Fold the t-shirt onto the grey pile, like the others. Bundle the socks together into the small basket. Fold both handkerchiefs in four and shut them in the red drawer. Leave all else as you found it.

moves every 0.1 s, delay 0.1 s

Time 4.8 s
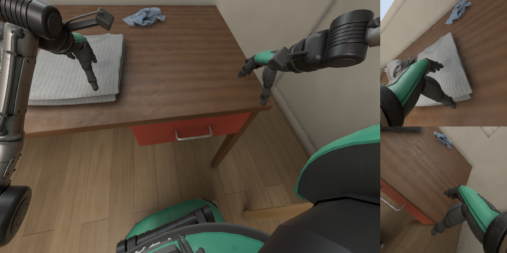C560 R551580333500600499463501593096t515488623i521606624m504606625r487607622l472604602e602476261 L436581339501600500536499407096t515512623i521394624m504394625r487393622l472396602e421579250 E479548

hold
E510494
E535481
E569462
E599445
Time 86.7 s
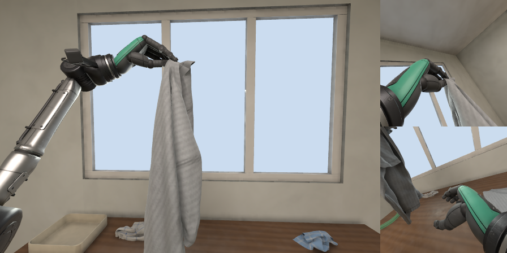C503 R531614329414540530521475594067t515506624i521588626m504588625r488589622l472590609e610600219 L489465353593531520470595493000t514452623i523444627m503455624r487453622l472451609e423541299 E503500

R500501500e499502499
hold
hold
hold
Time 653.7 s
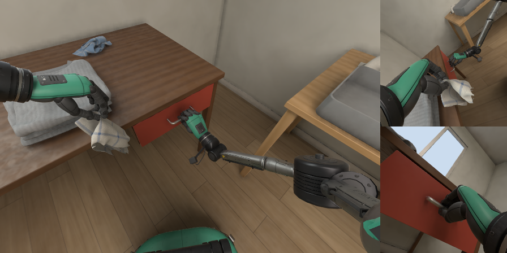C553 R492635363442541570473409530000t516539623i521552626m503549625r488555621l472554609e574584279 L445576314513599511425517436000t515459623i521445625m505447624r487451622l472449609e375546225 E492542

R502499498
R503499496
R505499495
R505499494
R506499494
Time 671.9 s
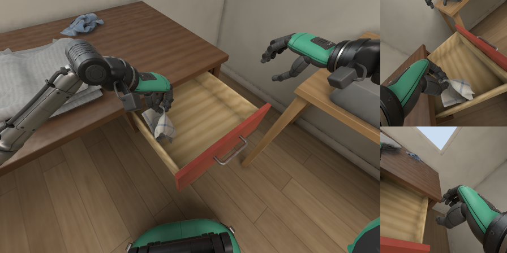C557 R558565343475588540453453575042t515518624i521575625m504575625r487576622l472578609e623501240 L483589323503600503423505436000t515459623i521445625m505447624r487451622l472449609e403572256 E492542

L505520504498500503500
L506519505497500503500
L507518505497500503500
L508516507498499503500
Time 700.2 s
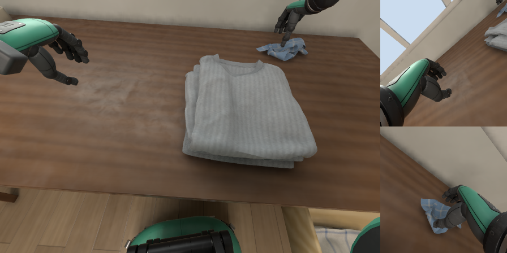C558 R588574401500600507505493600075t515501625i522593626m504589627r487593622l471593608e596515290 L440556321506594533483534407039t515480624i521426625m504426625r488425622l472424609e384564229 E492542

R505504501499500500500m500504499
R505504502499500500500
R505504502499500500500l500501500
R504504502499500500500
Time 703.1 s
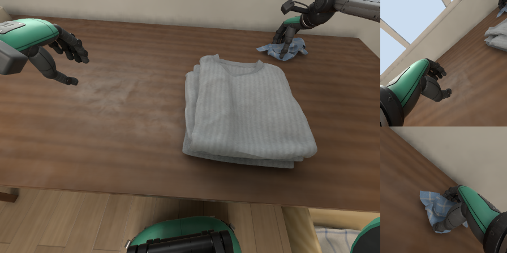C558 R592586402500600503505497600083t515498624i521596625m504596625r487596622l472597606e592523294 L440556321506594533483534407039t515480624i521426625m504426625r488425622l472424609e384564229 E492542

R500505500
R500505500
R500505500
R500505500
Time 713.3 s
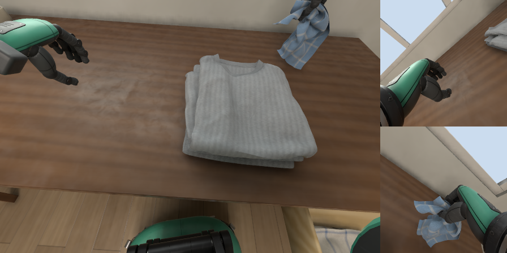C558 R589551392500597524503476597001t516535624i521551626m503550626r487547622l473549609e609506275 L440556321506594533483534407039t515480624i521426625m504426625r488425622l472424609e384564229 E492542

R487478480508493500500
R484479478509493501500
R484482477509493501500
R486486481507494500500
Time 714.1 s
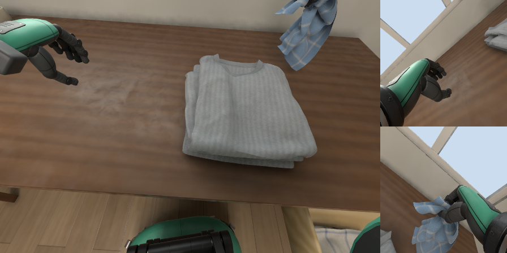C558 R580538379495590543489457590000t516535624i521551626m504550626r487547622l473549609e621512259 L440556321506594533483534407039t515480624i521426625m504426625r488425622l472424609e384564229 E492542

hold
hold
hold
hold
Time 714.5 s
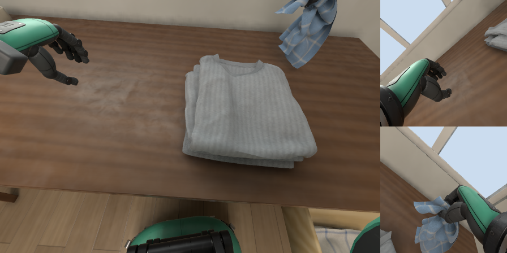C558 R580538379495590542489457590000t516535624i521551626m504550626r487547622l473549609e621511259 L440556321506594534483534407039t515480624i521426625m504426625r488425622l472424609e384564229 E492542

R500497499e500496498 L500498500
R500492499e499487497 L500492499e500493499
R500484498501500500500e497476496 L500485498501500500500e501486497
R500477498e496468495 L500479498e502480496
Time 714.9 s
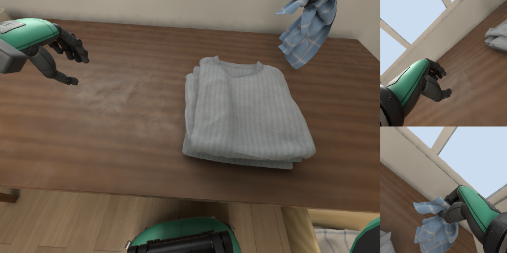C557 R579538379495590542489457590000t516535624i521551626m504550626r487547622l473549609e620511260 L440556321506594534483534408039t515480624i521426625m504426625r488425622l472424609e384565230 E492542

R500473498e495464496 L500475498e503476497
R500472499e494462496 L500472499e503475498
R500477500500500500500e494465497 L500477500e503476497
R500481500e495469497 L500480500e503478496
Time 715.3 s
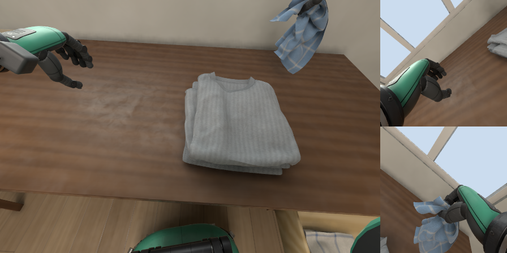C554 R579537384495590543489456589000t516535624i521551626m504550626r487547622l473549609e617508263 L439556326506594534483535408039t515480624i521426625m504426625r488425622l472424609e384567234 E492542

R500481500e495471498 L500481500e503479496
R500480500e495471498 L500480500e503479496
R500480500e495472498 L500480500e503478496
R500480500e495472499 L500480500e503478496
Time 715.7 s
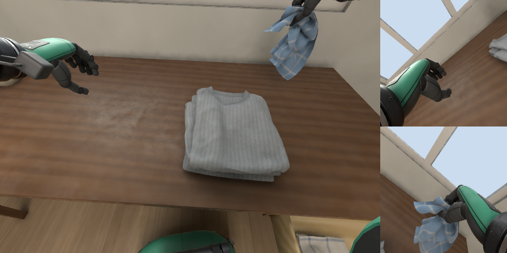C552 R578540389495590543489456589000t516535624i521551626m504550626r487547622l473549609e615506267 L439559331506594534483535408039t515480624i521426625m504426625r488425622l472424609e385569237 E492542

R500481500e495473499 L500481500e503478496
R500481500e495473499 L500481500e503479496
R500480500e495474499 L500480500e503479497
R500480501e495475500 L500480500e503479498
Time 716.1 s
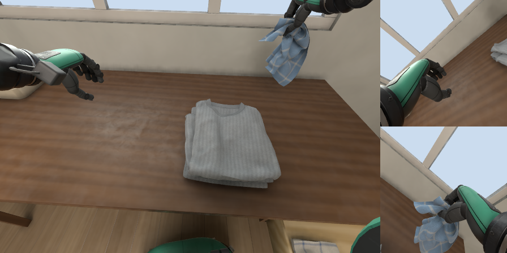C549 R577542393495590543489457589000t516535624i521551626m504550626r487547622l473549609e612504271 L438561335506594534483535408039t515480624i521426625m504426625r488425622l472424609e386570240 E492542

R500482501e495476501 L500481501e503480498
R500485501499500500500e496478501 L500485501e503481496
R500491500e497481501 L500490501499500500500e503484495
R499497500 L500497500
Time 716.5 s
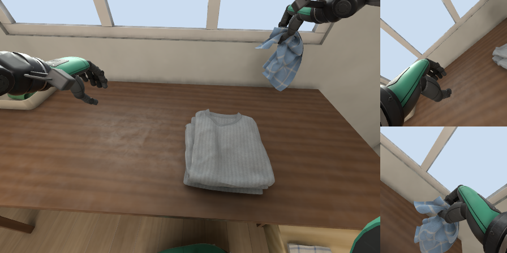C547 R577545397495590542489457590000t516535624i521551626m504550626r487547622l473549609e609504275 L438564339506594534483535408039t515480624i521426625m504426625r488425622l472424609e386571243 E492542

hold
hold
R500498501
hold
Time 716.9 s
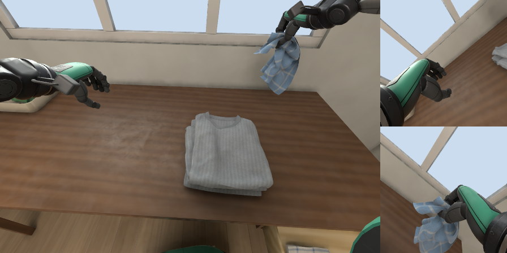C547 R576547398495591542489457590000t516535624i521551626m504550626r487547622l473549609e609503276 L438566340506594533483534407039t515480624i521426625m504426625r488425622l472424609e387571242 E492542

hold
hold
hold
hold
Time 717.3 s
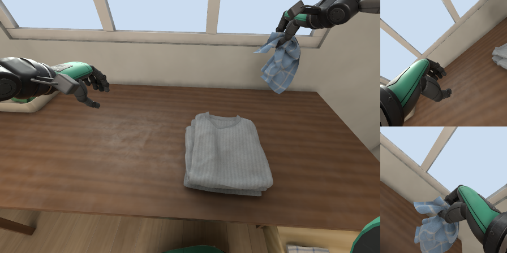C547 R576547398495590542489457590000t516535624i521551626m504550626r487547622l473549609e609503276 L438565340506594533483534407039t515480624i521426625m504426625r488425622l472424609e387571242 E492542

hold
hold
hold
hold
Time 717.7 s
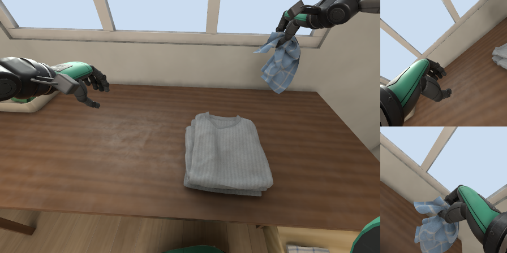C547 R576547398495590542489457590000t516535624i521551626m504550626r487547622l473549609e609503276 L438565340506594533483534407039t515480624i521426625m504426625r488425622l472424609e387571242 E492542

hold
hold
hold
hold
hold
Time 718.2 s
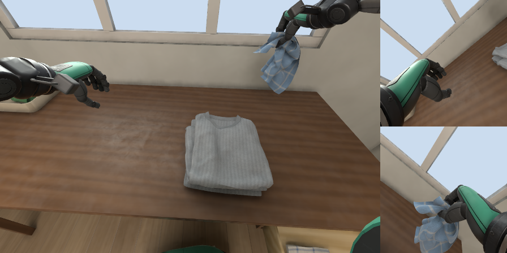C547 R576547398495590542489457590000t516535624i521551626m504550626r487547622l473549609e609503276 L438565340506594533483534407039t515480624i521426625m504426625r488425622l472424609e387571242 E492542

hold
R494498494501499500500
R487497488502498500500
R480496482503497501500
R474496477503496501500
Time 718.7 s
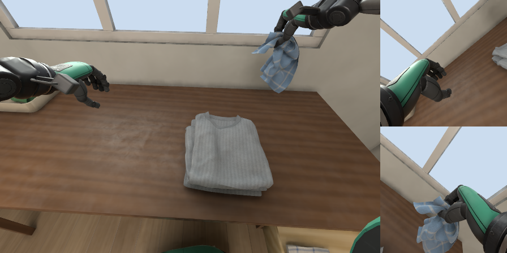C547 R573546394494590544487456589000t516535624i521551626m504550626r487547622l473549609e610503274 L438565340506594533483534407039t515480624i521426625m504426625r488425622l472424609e387571242 E492542

R470496475504495501500
R470496475504495501500
R471496476504496501500
R470496476504496501500
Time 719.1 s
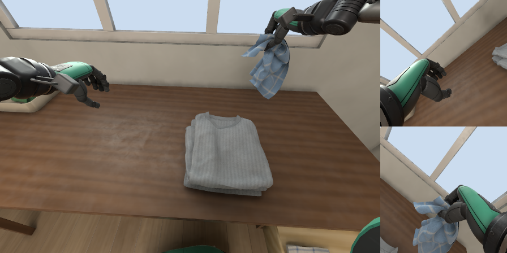C547 R560544384489587549482450585000t516535624i521551626m504550626r487547622l473549609e614506269 L438565340506594533483534407039t515480624i521426625m504426625r488425622l472424609e387571242 E492542

R469497476504496501500
R469497477504495501500
R470497477503495501500
R470497477503496501500
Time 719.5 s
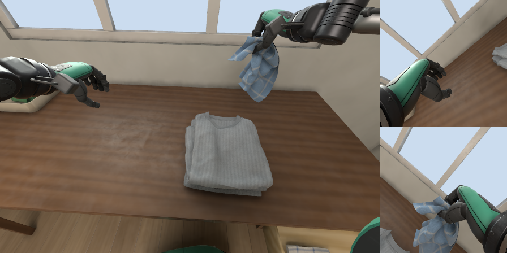C547 R547543374485583553478445580000t516535624i521551626m504550626r487547622l473549609e617510266 L438565340506594533483534407039t515480624i521426625m504426625r488425622l472424609e387571242 E492542

R469497477504496501500
R469497477505497502500
R469498477505497502500
R469498478505497502500
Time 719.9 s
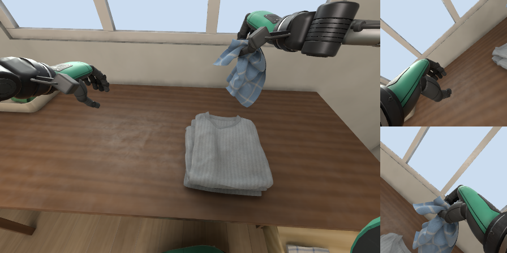C547 R533541364481579558475439575000t516535624i521551626m504550626r487547622l473549609e617510267 L438565340506594533483534407039t515480624i521426625m504426625r488425622l472424609e387571242 E492542

R469497478505497502500
R468498478505497502500
R468498478505497502500
R469498479504497501500
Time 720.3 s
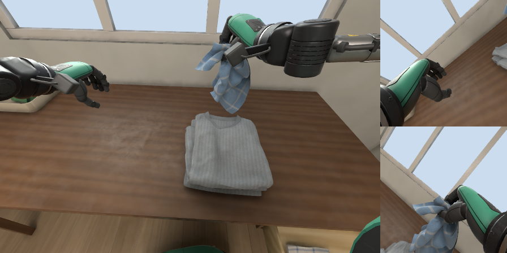C547 R520541355476574562474433570000t516535624i521551626m504550626r487547622l473549609e615509270 L438565340506594533483534407039t515480624i521426625m504426625r488425622l472424609e387571242 E492542

R474498483504498501500
R481499488503498501500
R490500494 L500500500
R498500498
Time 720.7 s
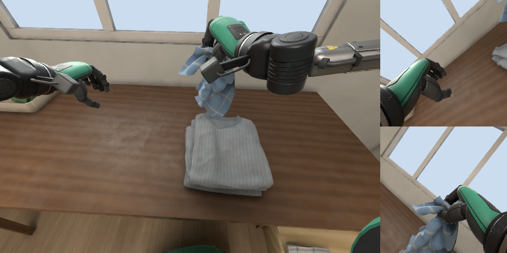C547 R510540348473571565473429565000t516535624i521551626m504550626r487547622l473549609e610505275 L438565340506594533483534407039t515480624i521426625m504426625r488425622l472424609e387571242 E492542

hold
hold
hold
hold
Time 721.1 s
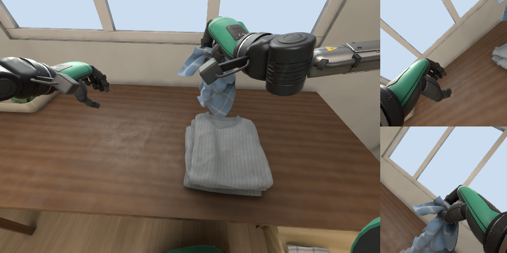C547 R509540348473571565473429565000t516535624i521551626m504550626r487547622l473549609e609504276 L438565340506594533483534407039t515480624i521426625m504426625r488425622l472424609e387571242 E492542

hold
hold
B500503499
B499508498
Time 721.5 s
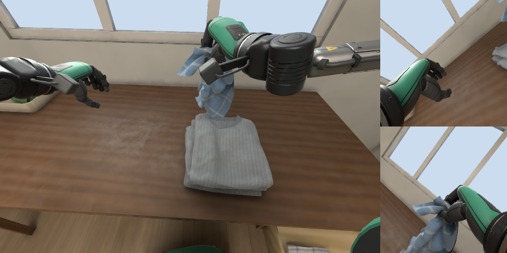C547 R509540348473571565473429565000t516535624i521551626m504550626r487547622l473549609e609504276 L438565340506594533483534407039t515480624i521426625m504426625r488425622l472424609e387571242 E492542

B498515496
B498521494
B498528492
B497534491
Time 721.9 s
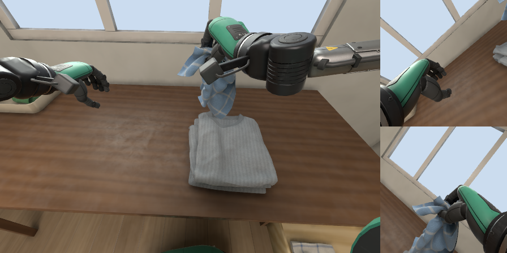C547 R509540348473571565473429565000t516535624i521551626m504550626r487547622l473549609e610505276 L437565340505594533483534407039t515480624i521426625m504426625r488425622l472424609e388571242 E492542

B496540489
B496544488
B496548487
B496551486
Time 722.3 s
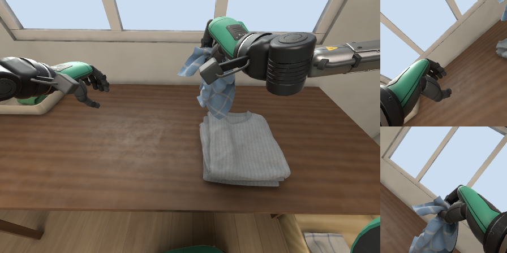C547 R509540348473571565473429565000t516535624i521551626m504550626r487547622l473549609e611505277 L437565340506594533483534407039t515480624i521426625m504426625r488425622l472424609e389571242 E492542

B495554485
B495556484
B495557484
B495557485
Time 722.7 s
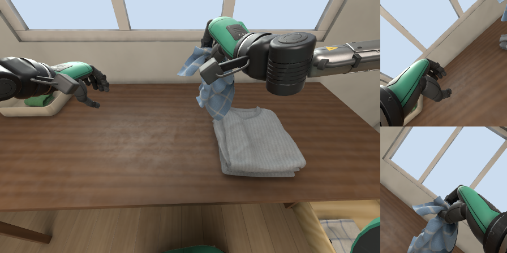C547 R509540348473571565473429565000t516535624i521551626m504550626r487547622l473549609e612504277 L438565340506594533483534407039t515480624i521426625m504426625r488425622l472424609e389571242 E492542

B495556485
B496554485
B496552486
B496549487
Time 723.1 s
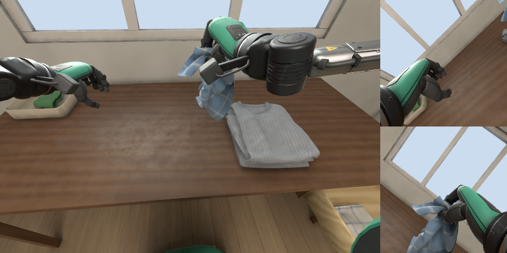C547 R510540348473571565473429565000t516535624i521551626m504550626r487547622l473549609e612504277 L438565340506594533483534407039t515480624i521426625m504426625r488425622l472424609e390571243 E492542

B496544488
B496539489
B497534490
B498528492
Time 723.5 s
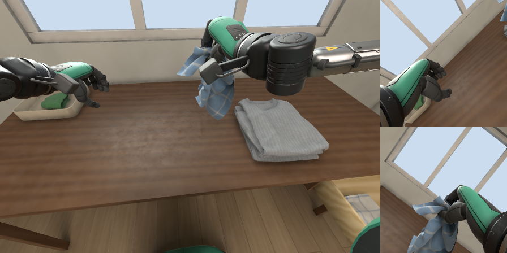C547 R510540348473571565472429565000t516535624i521551626m504550626r487547622l473549609e612504277 L438565340506594533483534407039t515480624i521426625m504426625r488425622l472424609e389571242 E492542

B498521494
B498515496
B499508498
hold
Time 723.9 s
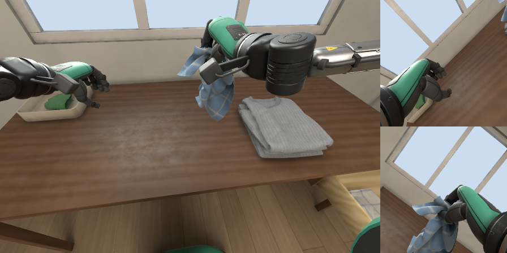C547 R510540348473571565472429565000t516535624i521551626m504550626r487547622l473549609e610504276 L438565340506594533483534407039t515480624i521426625m504426625r488425622l472424609e388571242 E492542

hold
hold
hold
hold
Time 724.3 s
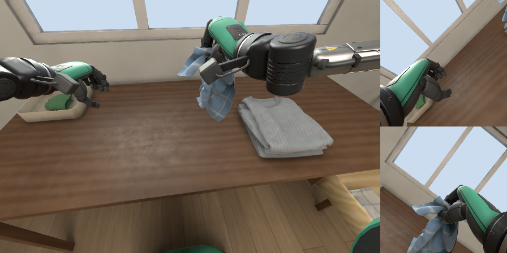C547 R509540348473571565473429565000t516535624i521551626m504550626r487547622l473549609e609504275 L437565340506594533483534407039t515480624i521426625m504426625r488425622l472424609e386571242 E492542

hold
hold
hold
E507492
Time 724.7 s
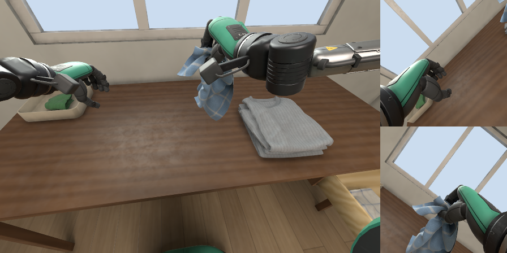C547 R510540348473571565473429565000t516535624i521551626m504550626r487547622l473549609e609504276 L438565340506594533483534407039t515480624i521426625m504426625r488425622l472424609e387571242 E492542

E520475
E532459
E532459
hold
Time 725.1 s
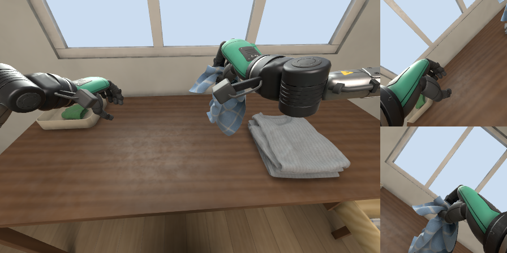C541 R520542346479571567478429567000t516535624i521551626m504550626r487547622l473549609e613507265 L447568343509594533475534409039t515480624i521426625m504426625r488425622l472424609e388573251 E497536

hold
hold
hold
hold
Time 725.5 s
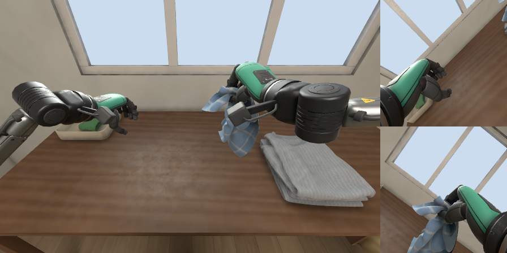C537 R526544344482571568482429568000t516535624i521551626m504550626r487547622l473549609e615508258 L454569345510594532470534411039t515480624i521426625m504426625r488425622l472424609e390575256 E500532

hold
hold
hold
hold
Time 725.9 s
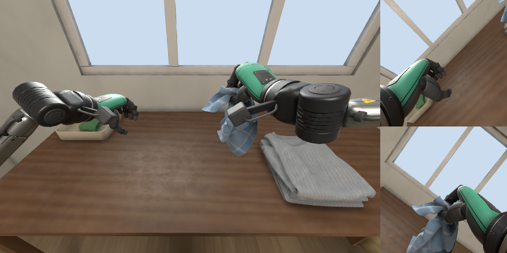C537 R526544344482571568482429568000t516535624i521551626m504550626r487547622l473549609e615508258 L454569346510594532470534411039t515480624i521426625m504426625r488425622l472424609e390575256 E500532

hold
hold
hold
hold
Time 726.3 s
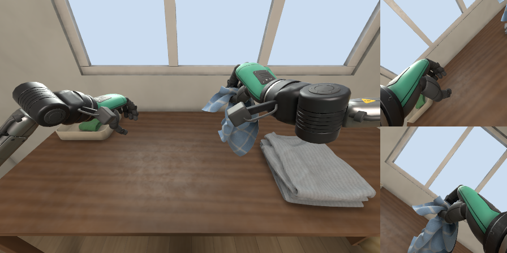C537 R526544344482571568482429568000t516535624i521551626m504550626r487547622l473549609e615508258 L454569346510594532470534411039t515480624i521426625m504426625r488425622l472424609e390575256 E500532

hold
hold
hold
hold
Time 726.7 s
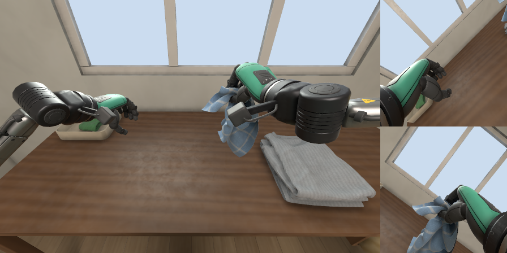C537 R526544344482571568482429568000t516535624i521551626m504550626r487547622l473549609e615508258 L454569346510594532470534411039t515480624i521426625m504426625r488425622l472424609e390575256 E500532

hold
hold
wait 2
L501496499502502499500t500504500i500497500m500496500r500497500l500496500
R500499500499499501500 L501492497505505497500r500496500
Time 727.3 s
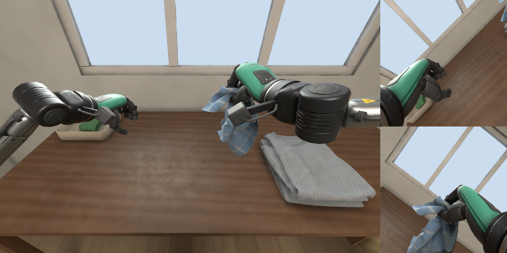C537 R526544344482571568482429568000t516535624i521551626m504550626r487547622l473549609e615508258 L454569346510594532470534411039t515480624i521426625m504426625r488425622l472424609e390575256 E500532

R500498499498497502500 L502489496508508495500
R500497499498497503500 L503486495509510494500
R500497499498497503500 L505485494510510493500
R499498500498497502500 L505485495511510493500
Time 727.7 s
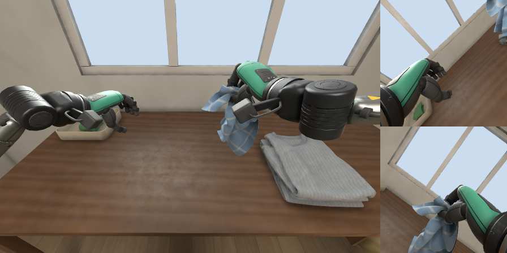C537 R526543344478572566482430569000t516535624i521551626m504550626r487547622l473549609e616509257 L455565344520589540464545418046t515484624i521423625m504422625r488422622l472420609e387575251 E500532

R499498500498497502500 L505486495511511494500
R499498500497497503500 L505487495510511493500
R499498500497497503500 L505487495510511493500
R499498500498497502500 L505488496511510493500
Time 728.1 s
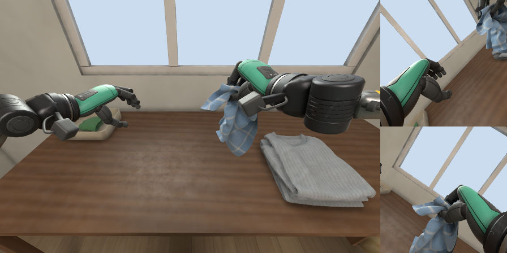C537 R525543343473573562481432571000t516535624i521551626m504550626r487547622l473549609e617510255 L458558342535580549457560433046t515484624i521423625m504422625r488422622l472420609e386576245 E500532

R500498500498497502500 L506489496511510493500
R500497500498497503500 L506490496510511493500
R499497500497497503500 L507490496509511492500
R499498501497497503500 L507491496508510491500
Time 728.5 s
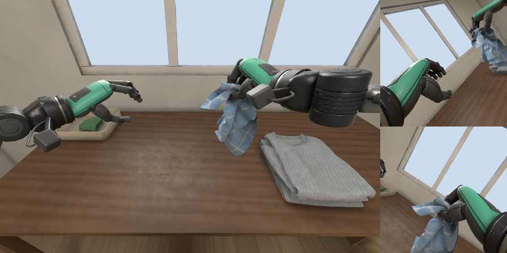C537 R525542343467574559480434572000t516535624i521551626m504550626r487547622l473549609e618511254 L461553341551567554455574451046t515484624i521423625m504422625r488422622l472420609e387579241 E500532

R499498501497498503500 L507492496507510490500
R499498500497498503500 L508492497506511490500
R498497500497498504500 L509492497506511490500
R498497501497498504500 L509492496507511489500
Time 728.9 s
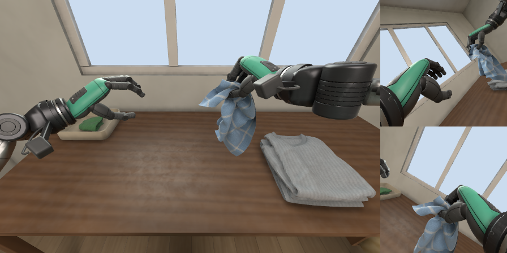C537 R524541343462575554481436575000t516535624i521551626m504550626r487547622l473549609e619511253 L465548339568552551460585466046t515484624i521423625m504422625r488422622l472420609e394587242 E500532

R498497500497498503500 L510493496507511489500
R499497500497498503500 L510493497507511490500
R499498500497498504500 L511494497507511490500
R498498500497498504500 L511495497506511490500
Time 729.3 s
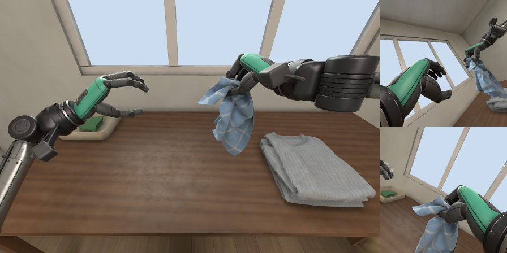C537 R523540343456575549482439577000t516535624i521551626m504550626r487547622l473549609e619510253 L469544337583535544470593481046t515484624i521423625m504422625r488422622l472420609e406596247 E500532

R498498500498499503500 L509496497505509492500
R499498500498499502500 L507497498504506494500
R499499500 L504498499502503497500
L501499499
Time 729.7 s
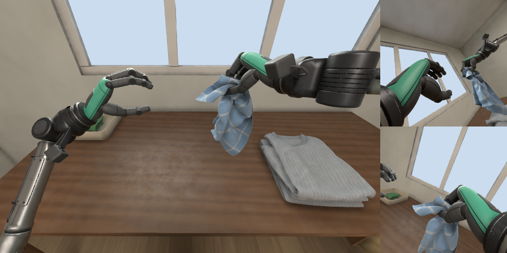C537 R522539343452575545483441579000t516535624i521551626m504550626r487547622l473549609e618510252 L473542336591521535480598492046t515484624i521423625m504422625r488422622l472420609e416600251 E500532

hold
hold
hold
hold
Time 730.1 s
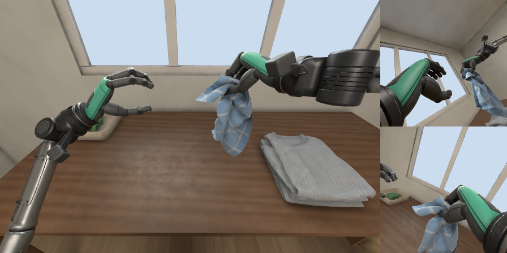C537 R522539343452575545483441579000t516535624i521551626m504550626r487547622l473549609e618510253 L474542336592521534481598493046t515484624i521423625m504422625r488422622l472420609e416600251 E500532

hold
hold
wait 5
L505500498
L511500497500499499500
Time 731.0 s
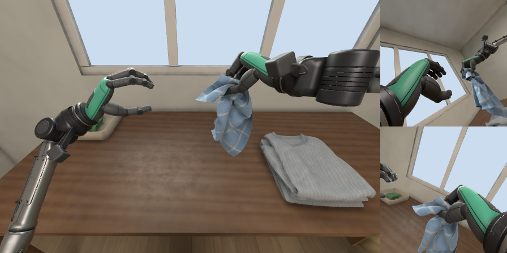C537 R522539343452575545483441579000t516535624i521551626m504550626r487547622l473549609e618510253 L474542336592521534481598493046t515484624i521423625m504422625r488422622l472420609e416600251 E500532

L517501496
L521501495500498499500
L523500496500498499500
L523500497500498499500e505503498
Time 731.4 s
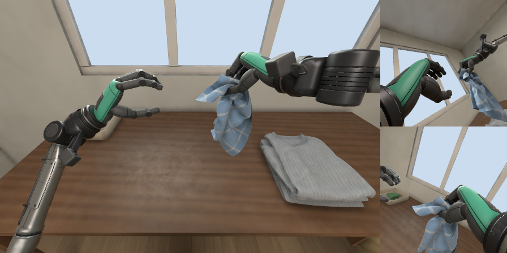C537 R522539343452575545483441579000t516535624i521551626m504550626r487547622l473549609e618510253 L480542334591520536482598493046t515484624i521423625m504422625r488422622l472420609e419602250 E500532

L523501497501498499500
L522502498501498499500
L522501499500498499500
L523500500500498499500
